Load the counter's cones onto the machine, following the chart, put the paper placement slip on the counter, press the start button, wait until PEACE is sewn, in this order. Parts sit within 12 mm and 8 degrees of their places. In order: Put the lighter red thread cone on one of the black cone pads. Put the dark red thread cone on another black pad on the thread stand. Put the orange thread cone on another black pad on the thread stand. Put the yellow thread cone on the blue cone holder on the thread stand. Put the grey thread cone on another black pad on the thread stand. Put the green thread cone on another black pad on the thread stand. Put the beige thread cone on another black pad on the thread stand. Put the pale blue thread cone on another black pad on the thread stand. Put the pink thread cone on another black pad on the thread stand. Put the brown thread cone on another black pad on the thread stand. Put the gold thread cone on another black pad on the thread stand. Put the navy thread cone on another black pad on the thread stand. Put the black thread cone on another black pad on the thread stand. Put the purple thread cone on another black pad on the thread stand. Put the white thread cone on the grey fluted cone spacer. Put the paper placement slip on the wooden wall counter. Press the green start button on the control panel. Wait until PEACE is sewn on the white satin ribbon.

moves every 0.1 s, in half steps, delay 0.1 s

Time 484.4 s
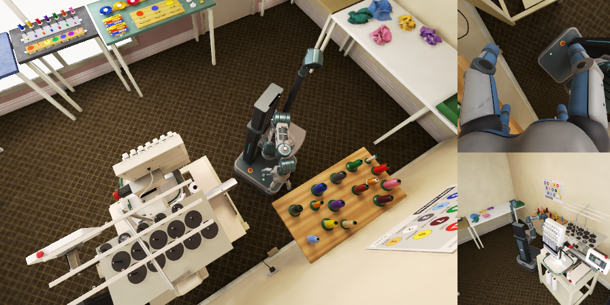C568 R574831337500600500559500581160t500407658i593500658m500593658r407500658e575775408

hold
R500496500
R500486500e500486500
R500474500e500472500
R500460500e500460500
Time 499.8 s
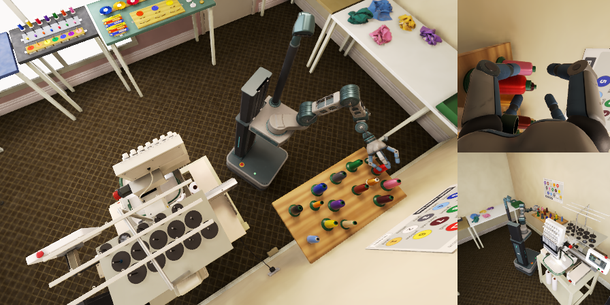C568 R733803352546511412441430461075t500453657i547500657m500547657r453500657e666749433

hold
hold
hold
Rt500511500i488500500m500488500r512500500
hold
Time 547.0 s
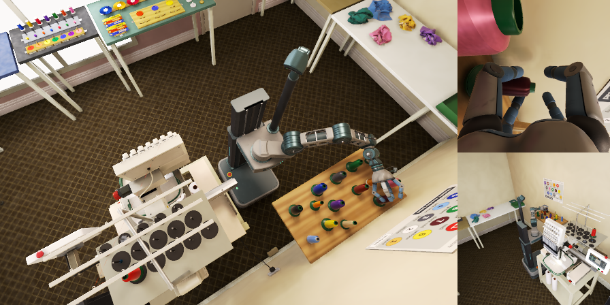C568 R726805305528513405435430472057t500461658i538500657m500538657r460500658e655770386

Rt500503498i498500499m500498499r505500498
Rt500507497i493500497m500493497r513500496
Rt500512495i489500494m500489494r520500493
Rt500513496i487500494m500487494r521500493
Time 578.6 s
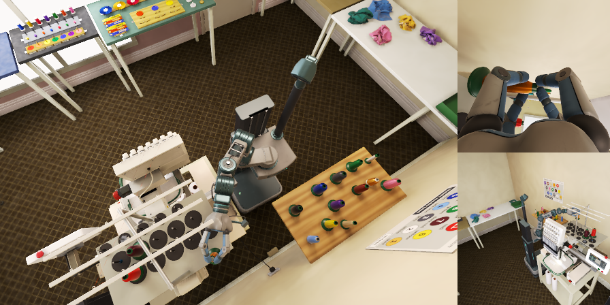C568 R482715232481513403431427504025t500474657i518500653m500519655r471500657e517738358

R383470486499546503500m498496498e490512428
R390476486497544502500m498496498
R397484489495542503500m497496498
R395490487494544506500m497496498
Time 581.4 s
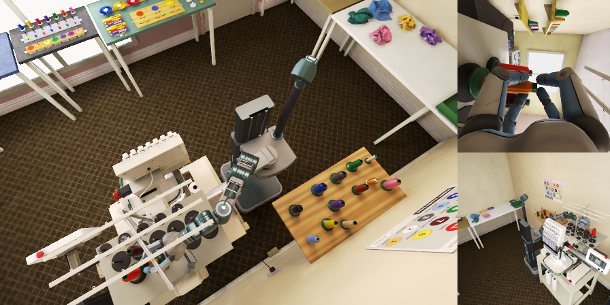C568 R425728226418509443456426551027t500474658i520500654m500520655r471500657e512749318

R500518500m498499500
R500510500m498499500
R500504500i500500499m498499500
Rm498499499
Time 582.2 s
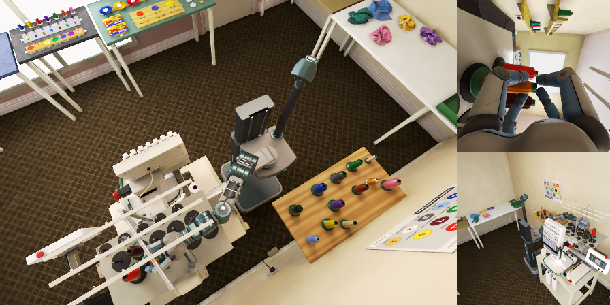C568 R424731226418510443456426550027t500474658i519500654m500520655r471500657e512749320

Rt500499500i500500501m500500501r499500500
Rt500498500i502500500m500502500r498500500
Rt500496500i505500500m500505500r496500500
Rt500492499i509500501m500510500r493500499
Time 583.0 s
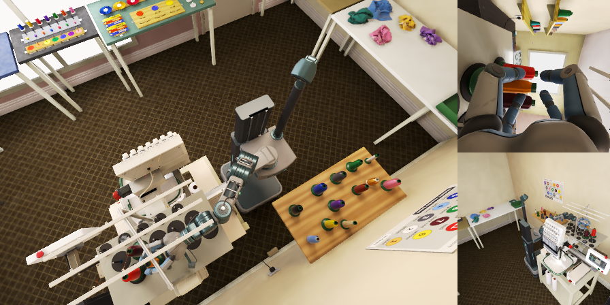C568 R424731226418510443456426550049t500464658i531500656m500532656r462500657e512749319

Rt500501500i503500501
Rr501500500
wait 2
R502488499
R503472501498500501500
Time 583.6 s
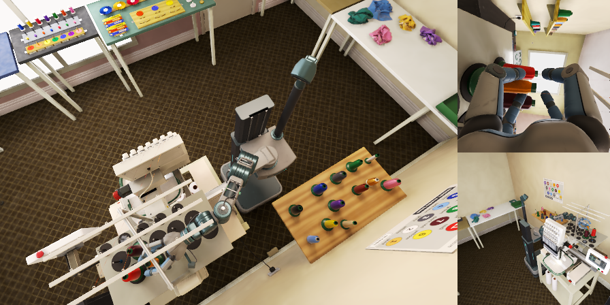C568 R424731226418510443456426550051t500465658i534500657m500535657r465500657e512749319

R507448503496500505500
R510436508494500509500
R522452510497494507500
R538480512500484500500
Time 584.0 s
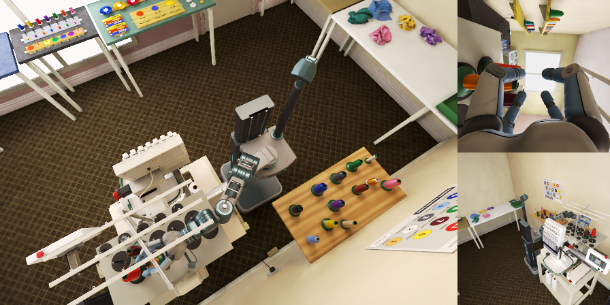C568 R426720227419505442458426552051t500465658i534500657m500535657r465500657e513749317

R562496520501476497500
R583502524502468496500
R603504518506462494500
R610508514506458494500e508478599
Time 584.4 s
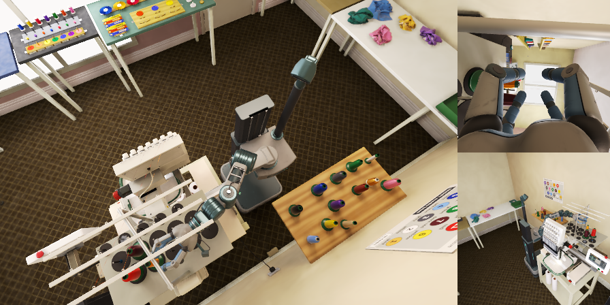C568 R438720230428506430450426545051t500465658i534500657m500535657r465500657e516742333

R611512508506458494500e505484587
R609514508506460494500t500494500i507500500m500506500r494500500e505488572
R610516502507462496500t500489500i511500500m500511500r490500500
R609520498507462496500
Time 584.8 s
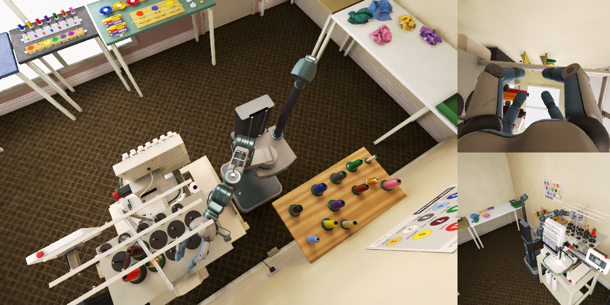C568 R465722232454512412436426523056t500462658i537500658m500537657r462500657e518738351

R612524498505460497500
R618528500505458497500
R623532501503458498500
R624536503503458498500
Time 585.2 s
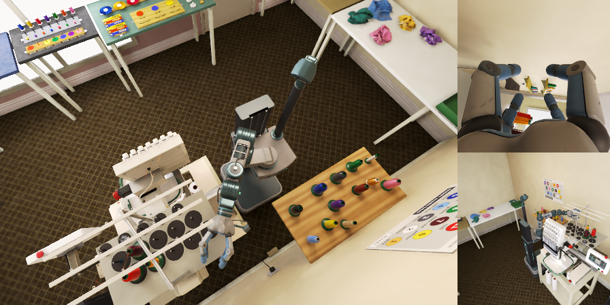C568 R489727232480515403432427502072t500454658i545500657m500545657r455500657e519737361

R627540503503456498500
R625542504503456498500
R626544506502456499500
R626546509502456499500
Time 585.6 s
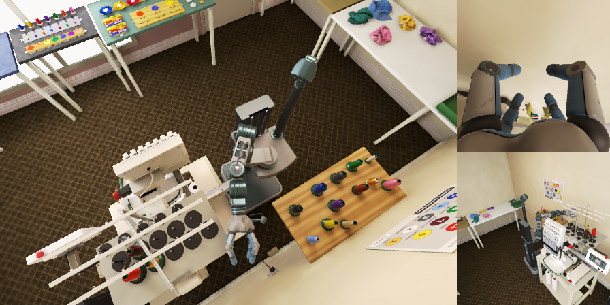C568 R516736233510517402433428481072t500454658i545500657m500546657r455500657e520737366

R625548512502456499500
R624548514500456500500
R625550516499456498500
R624550517501458497500
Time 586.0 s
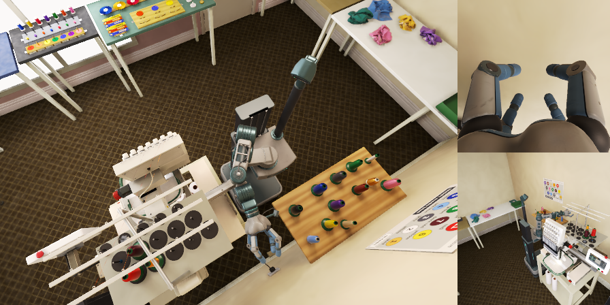C568 R543746236539517410442428461072t500454658i545500657m500546657r455500657e520737365

R621550521501458497500
R621550524499458498500e497510457
R621552528499458498500e498512452
R619550532499460498500
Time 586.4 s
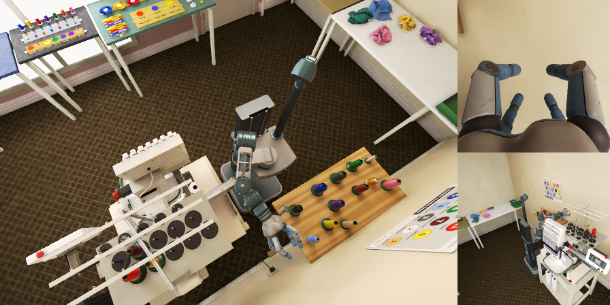C568 R570756241564516425455429446072t500454658i545500657m500546657r455500657e520738358

R619550532498460497500
R617554533498460497500
R616554538500462496500
R615554541499462494500
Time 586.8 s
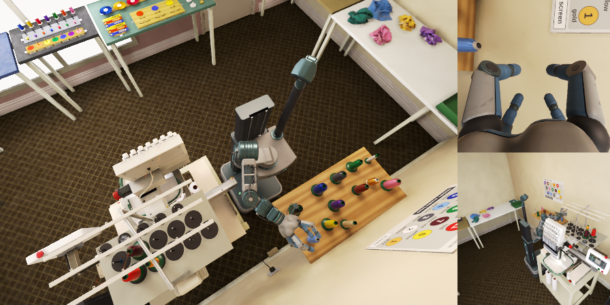C568 R595767249583514446470429436072t500454658i545500657m500546657r455500657e522740346

R616556543499464494500
R614558542499466494500e537536427
R611556546499466494500
R605556548499468494500
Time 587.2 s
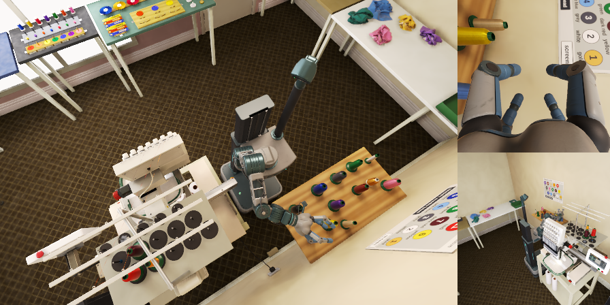C568 R620779258595509469484429431072t500454658i545500657m500546657r455500657e529745332

R594552541500472493500
R581546535500476493500
R559532527500482496500
R539522518499488498500
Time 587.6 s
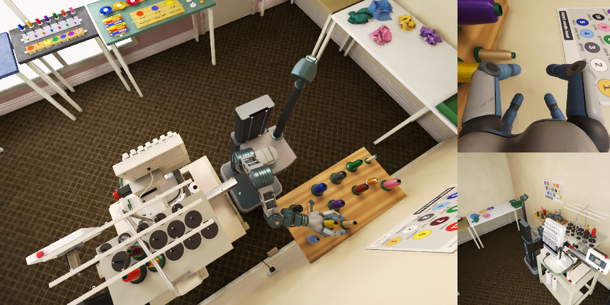C568 R639789267599504488495429429072t500454658i545500657m500546657r455500657e539753318

R518512510
R505504504
hold
hold
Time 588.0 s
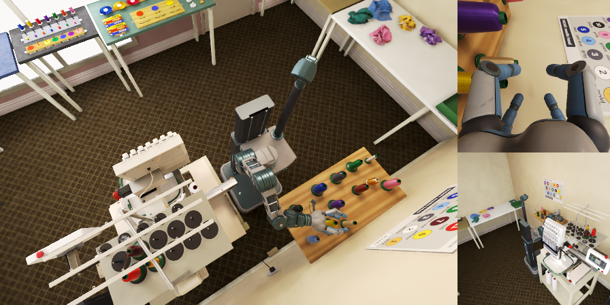C568 R642791269600504492497429429072t500454658i545500657m500546657r455500657e542755315

R499514503
R498530504
R498542504
R499548503
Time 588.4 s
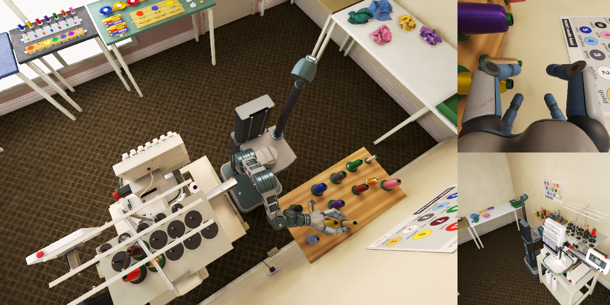C568 R642795270600504492497429429072t500454658i545500657m500546657r455500657e543757314

R499546503
R501540502
R500528500
R500518500
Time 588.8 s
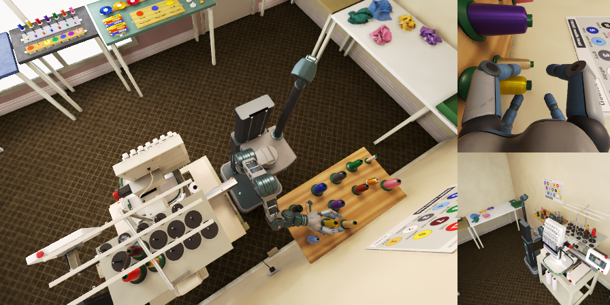C568 R642804270600504492497429429072t500454658i545500657m500546657r455500657e544761310

hold
R500502500
hold
Rt500512500i488500500m500489500r511500500
hold
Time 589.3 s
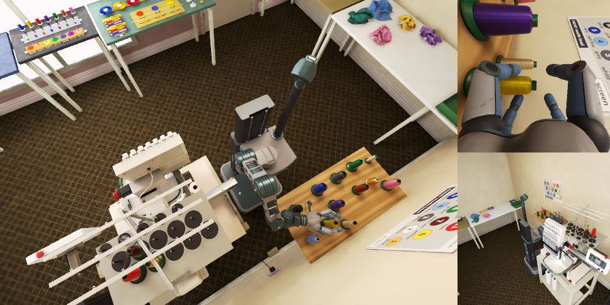C568 R642806270600504492497429429072t500454658i545500657m500545657r455500657e545763309

Rt500513500i488500500m500489500r511500500
Rt500497500i488500500m500488500r508500500
Rt500502499i499500499m500498500r502500499
Rt500507497i494500497m500495498r509500497
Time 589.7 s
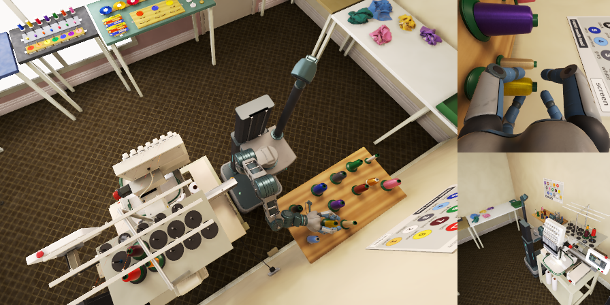C568 R642806270600504492497429429050t500462658i530500658m500532657r464500658e545763309

Rt500515496i490500495m500491495r513500495
Rt500515495i485500494m500486494r519500493
hold
Rt500511496i494500497m500494497
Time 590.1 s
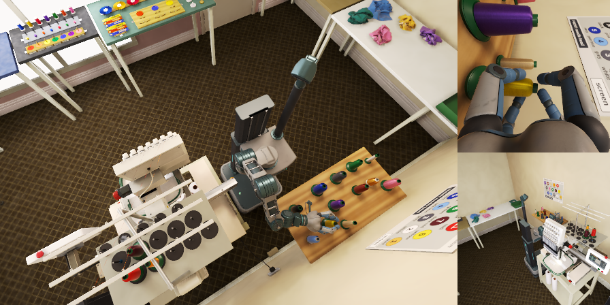C568 R642806270600504492497429429036t500467657i520500653m500522653r464500657e545763309

Ri498500499m500498499
Ri499500499
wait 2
R500492500
R500482500e495498510
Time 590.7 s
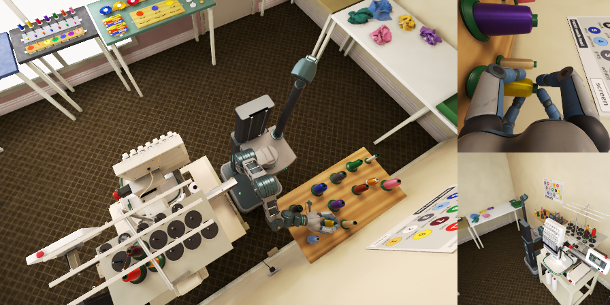C568 R642806270600504492497429429035t500467657i519500652m500521652r464500657e545762309

R500468500
R500456500
R500442500
R500430500
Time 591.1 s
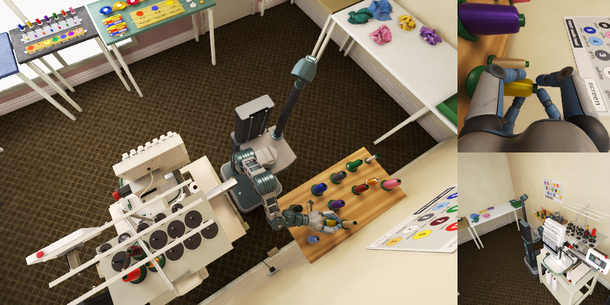C568 R642798270600504492497429429035t500467657i519500652m500521652r464500657e543760313

R500418500
R500414500499500498500
R500418500m499498499
R501426502m499498499
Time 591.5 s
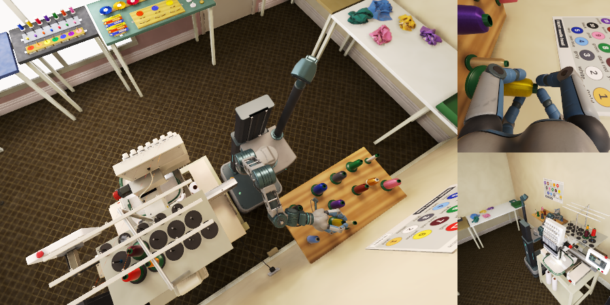C568 R642781270600503492497429430035t500467657i519500652m500521652r464500657e541752318

R500442500m498498499
R500460500m498498499r520499492
R500480500m498498499
Rm498498499
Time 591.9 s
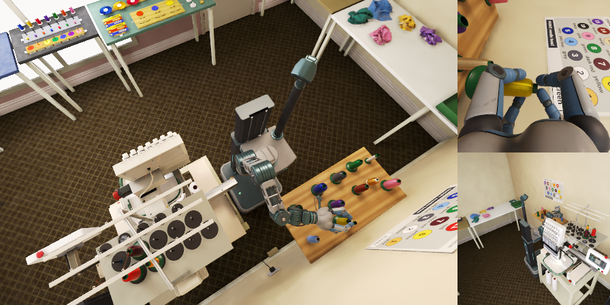C568 R642770270600503492497429430035t500467657i519500652m500521652r464500657e540748322

Rm498498499
Rm498498499
Rm498498499
R494494494501504502500m498498499
R486484485502510503500m498498499r519499492
R471470473500516504500m498498499r519499492
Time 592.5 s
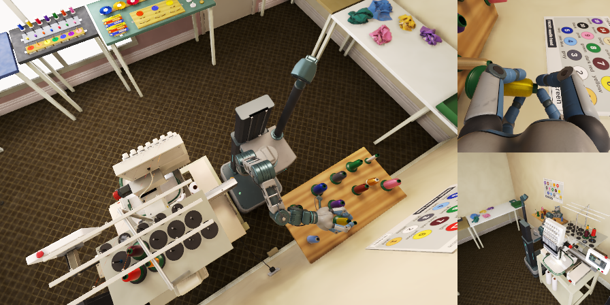C568 R642770270600504491496429429035t500467657i519500652m500521652r464500657e539747323

R457458458501522506500m498498499r520499492
R442448444501530506500m497498500r520499493
R430440433500536504500t500510497i498499500m497498500r519499493
R418436429499542503500i498499500m497498499r519499493
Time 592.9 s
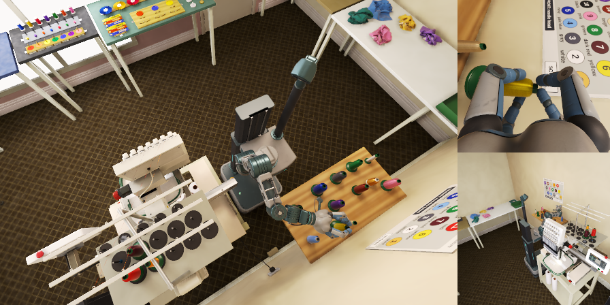C568 R633762261597508476488430430035t500467657i519500652m500521652r464500657e535743330

R413436429500544500500m497498499r520499493
R408436432500546500500i498499499m497498499r520499493
R406438436500550500500i498499499m497498499r519499493
R403440443499552498500i498499499m497498499r519499493
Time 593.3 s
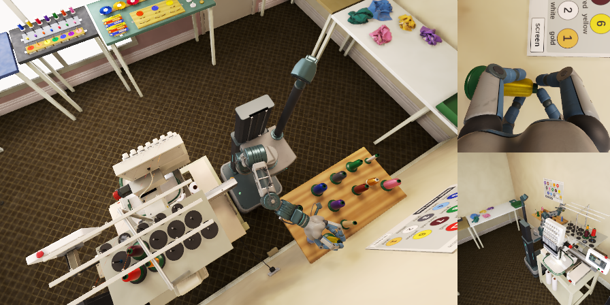C568 R615749245585509447468429437035t500467657i519500652m500521653r464500657e530739341

R398442450498554497500i498499499m497498499r520499493
R404448459495550496500i498499499m497498499r520499493
R419460468495544496500i498499499m497498499r520499493
R439472477496534498500i498499499m497498499r519499493
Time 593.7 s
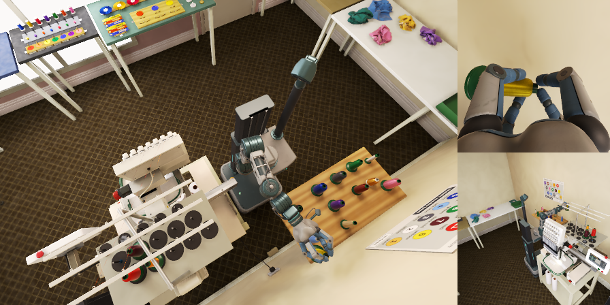C568 R593736234560506420446430454035t500467657i519500652m500521653r464500657e527737351

R458480486497524499500i498499499m497498499r519499493
R474488493497516499500i498499499m497498499r520499493
Ri499499499m497498499r520499493
R499500498i499499499m497498499r520499493
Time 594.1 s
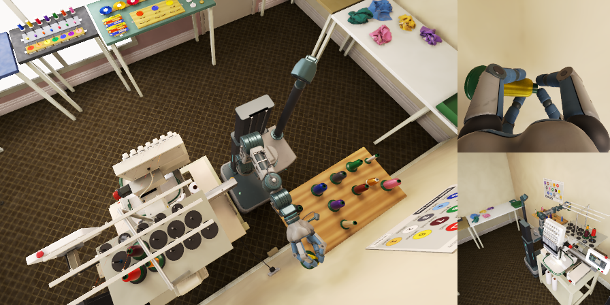C568 R583732230544503410438429467035t500467657i519500652m500521653r464500657e527737355

Ri499499499m497498499r519499493
Ri498499499m496498499r519499493
Ri498499499m496498499r519499493 B499500500
Ri498499499m496498499r520499493 B491500501
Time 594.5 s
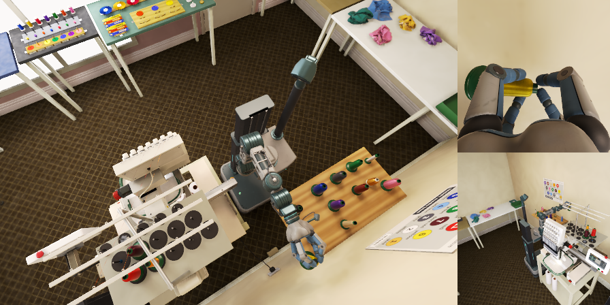C568 R582732230543503410437429467035t500467657i519500652m500521652r464500657e527737355

Ri498499499m496498499r520499493 B478500502
Ri499499499m496498499r520499493 B463500504
Ri499499499m496498499r520499493 B452500505
Ri499499499m496498499r520499493 B446500506
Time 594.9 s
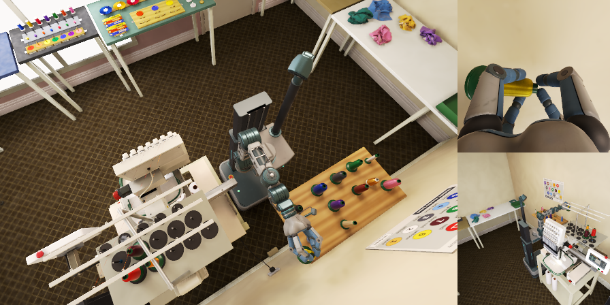C568 R579732237544503410437429467035t500467657i519500652m500521652r464500657e523737362

Ri498499499m496498499r520499493 B447500506
Ri499499500m496498499r520498493 B453500505
Ri499499500m496498499r520498493 B464500504
Ri499499500m496498499r520498493 B478500503
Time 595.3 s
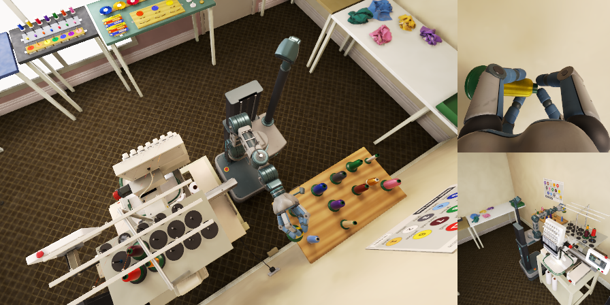C568 R570731259545503411438429466035t500467657i519500652m500521652r464500657e512737382

Ri498499499m496498499r520498493
Ri498499499m496498499r520498493 B496500504
Ri498499499m496498499r520498493 B493500509
Ri499499499m496498499r520498493 B486500516
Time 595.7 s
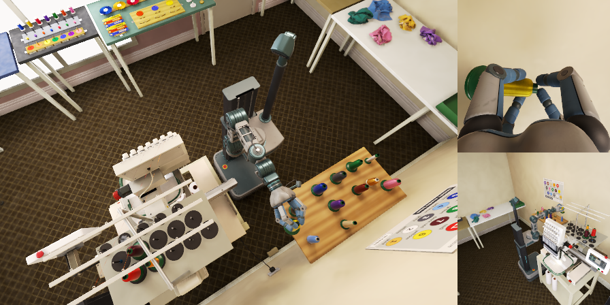C568 R569732264546503411438429466035t500467657i519500652m500521652r464500657e510737387

Ri499499499m496498499r520498493 B481499523
R501500502i499498499m496498499r520498493 B476499529
Ri499498500m496499499r520498493 B472499534
R501498502i499498500m496499499r520498493 B467499538
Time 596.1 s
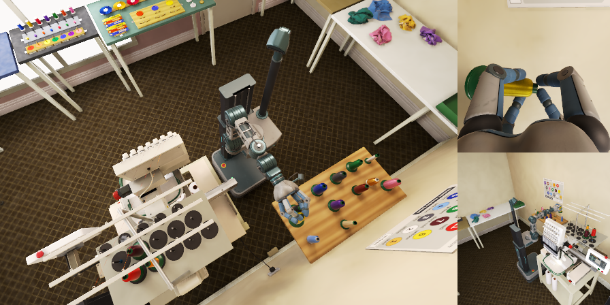C568 R576732273552503415441429461035t500467657i519500652m500521652r464500657e508737392

Ri499498500m496498500r520498493 B462498544
Ri499498500m496498500r520498493 B457498549
Ri499498500m496498500r520498493 B454498553
R499498503i499498499m496498499r520498493 B450497557
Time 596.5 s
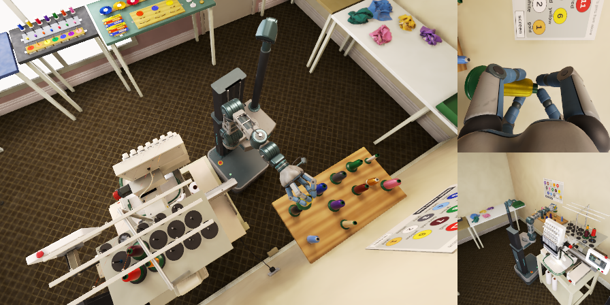C568 R587732293563503422446429454035t500467657i519500652m500521653r464500657e503737402

Ri499498499m496498499r520498493 B447497563
Ri499498499m496498499r520498493 B443496566
Ri499498500m496498499r520498493 B440496569
R498500500500498500500i499498500m495498499r520498493 B437496572
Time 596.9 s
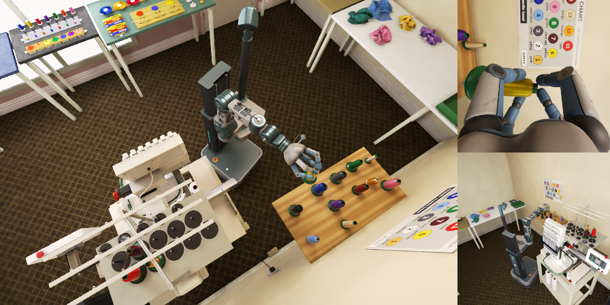C568 R597732325576503436456429444035t500467657i519500652m500521653r464500657e494737415

Ri499498500m495498499r520498493 B435495574
R500500500i499498499m495499499r520498493 B433495578
Ri499498499m495499499r520498493 B432495579
Ri499498499m495498499r520498493 B431494579
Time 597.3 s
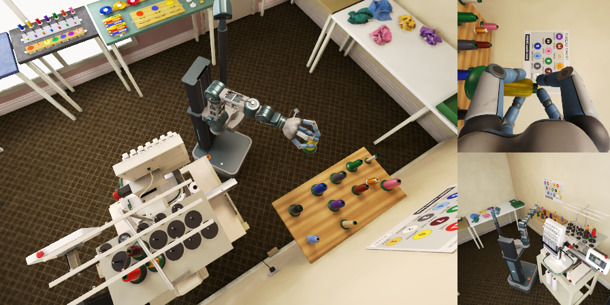C568 R601732365590503456471429436035t500467657i519500652m500521653r464500657e480737429

Ri499498500m495498499r520498493 B429494582
Ri499498500m495498499r520498493 B428494581
Ri499498500m495498499r520498493 B428494581
Ri499498499m495498499r520498492 B429494583
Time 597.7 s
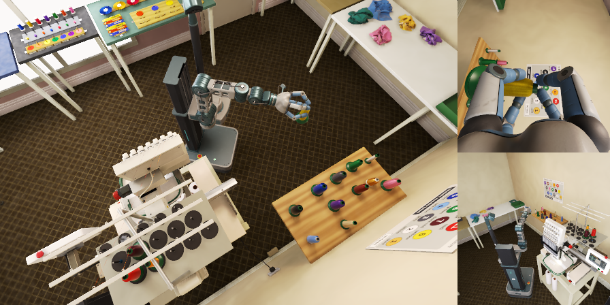C568 R595732408598503480488429430035t500467657i519500652m500521652r464500657e462737439

Ri499498499m495499499r520498493 B429494582
Ri499498499m495499499r520498493 B429494580
Ri499498500m495499500r520498493 B431494579
Ri499498500m495498500r520498493 B433494578
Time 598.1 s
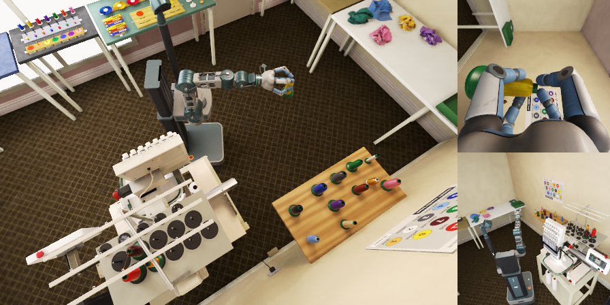C568 R581732444600503503504429429036t500467657i519500652m500521652r464500657e441737445

Ri499498500m495498500r520498493 B434494575
Ri499498499m495498499r520498492 B436495571
Ri499498500m495499499r520498493 B439495568
Ri499498500m495499499r520498493 B442495565
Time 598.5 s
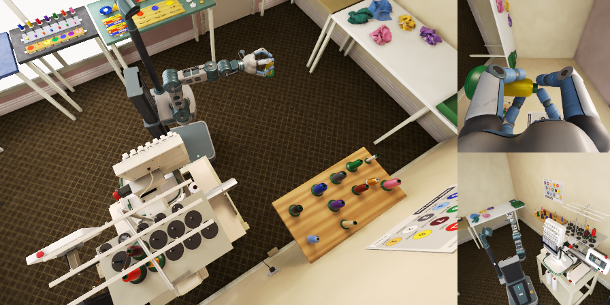C568 R553732482595503530523429433035t500467657i519500652m500521653r464500657e421737445

Ri499498500m495499499r520498493 B445496561
R501500497i499498499m495498499r520498493 B449496554
Ri499498499m495498499r520498492 B453497550
Ri499498499m495499499r520498492 B457497546
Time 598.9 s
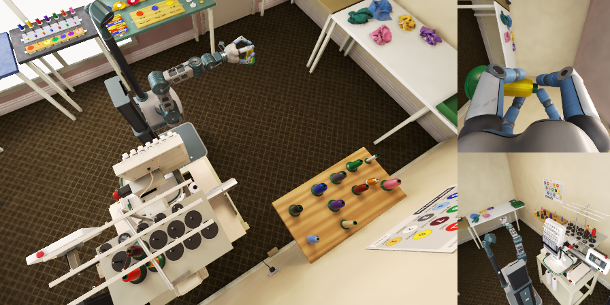C568 R526732504587503549536429439036t500467657i519500652m500521652r464500657e405737441

R502500499i499498500m495499500r520498493 B460498541
Ri499498500m495499500r520498493 B465498535
Ri499498500m494499500r520498493 B469499529
Ri499498499m494498499r520498493 B474499524
